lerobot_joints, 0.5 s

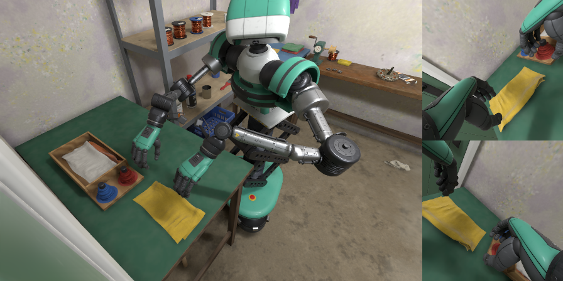R joints 68 8 -51 85 29 -76 27, 618 73 899, 12 5 -99, 89 45 13, 40, tips 15 19 124, 21 74 125, 4 75 125, -13 75 122, -27 77 110. L joints 68 67 -56 121 44 -72 57, 556 246 906, 15 1 -99, -99 -7 -15, 39, tips 15 -20 124, 21 -74 125, 4 -74 125, -13 -75 122, -27 -77 109. Torso joints 187. Base. Camera 711 634 1488, -39 -62 -68, -84 55 -1
{"right_j1.pos": 68.5, "right_j2.pos": 7.9, "right_j3.pos": -50.6, "right_j4.pos": 85.2, "right_j5.pos": 29.4, "right_j6.pos": -76.1, "right_j7.pos": 27.2, "right_grip.pos": 42, "right_thumb_x.pos": 15.0, "right_thumb_y.pos": 19.4, "right_thumb_z.pos": 124.3, "right_index_x.pos": 21.0, "right_index_y.pos": 74.3, "right_index_z.pos": 125.2, "right_middle_x.pos": 4.3, "right_middle_y.pos": 74.5, "right_middle_z.pos": 125.2, "right_ring_x.pos": -12.6, "right_ring_y.pos": 74.9, "right_ring_z.pos": 121.5, "right_little_x.pos": -27.3, "right_little_y.pos": 77.0, "right_little_z.pos": 109.6, "left_j1.pos": 68.4, "left_j2.pos": 66.9, "left_j3.pos": -56.3, "left_j4.pos": 121.1, "left_j5.pos": 43.5, "left_j6.pos": -71.9, "left_j7.pos": 56.7, "left_grip.pos": 41, "left_thumb_x.pos": 14.7, "left_thumb_y.pos": -19.6, "left_thumb_z.pos": 124.3, "left_index_x.pos": 21.2, "left_index_y.pos": -73.9, "left_index_z.pos": 125.5, "left_middle_x.pos": 3.6, "left_middle_y.pos": -74.1, "left_middle_z.pos": 125.2, "left_ring_x.pos": -12.7, "left_ring_y.pos": -75.0, "left_ring_z.pos": 121.6, "left_little_x.pos": -27.4, "left_little_y.pos": -77.0, "left_little_z.pos": 109.5, "t1.pos": 186.6, "forward.pos": 0.0, "left.pos": 0.0, "turn_left.pos": 0.0}

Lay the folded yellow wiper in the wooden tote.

{"right_j1.pos": 69.5, "right_j2.pos": 1.4, "right_j3.pos": -52.8, "right_j4.pos": 74.6, "right_j5.pos": 29.8, "right_j6.pos": -72.8, "right_j7.pos": 24.7, "right_grip.pos": 42, "right_thumb_x.pos": 15.2, "right_thumb_y.pos": 18.9, "right_thumb_z.pos": 124.3, "right_index_x.pos": 20.9, "right_index_y.pos": 73.9, "right_index_z.pos": 125.2, "right_middle_x.pos": 4.4, "right_middle_y.pos": 74.6, "right_middle_z.pos": 125.2, "right_ring_x.pos": -12.5, "right_ring_y.pos": 74.4, "right_ring_z.pos": 121.5, "right_little_x.pos": -27.2, "right_little_y.pos": 77.2, "right_little_z.pos": 109.6, "left_j1.pos": 65.4, "left_j2.pos": 69.5, "left_j3.pos": -56.7, "left_j4.pos": 116.6, "left_j5.pos": 46.2, "left_j6.pos": -68.2, "left_j7.pos": 54.4, "left_grip.pos": 41, "left_thumb_x.pos": 14.9, "left_thumb_y.pos": -19.7, "left_thumb_z.pos": 124.3, "left_index_x.pos": 21.2, "left_index_y.pos": -74.0, "left_index_z.pos": 125.4, "left_middle_x.pos": 3.6, "left_middle_y.pos": -74.2, "left_middle_z.pos": 125.2, "left_ring_x.pos": -12.7, "left_ring_y.pos": -75.3, "left_ring_z.pos": 121.6, "left_little_x.pos": -27.3, "left_little_y.pos": -77.4, "left_little_z.pos": 109.5, "t1.pos": 186.6, "forward.pos": 0.0, "left.pos": 0.0, "turn_left.pos": 0.0}
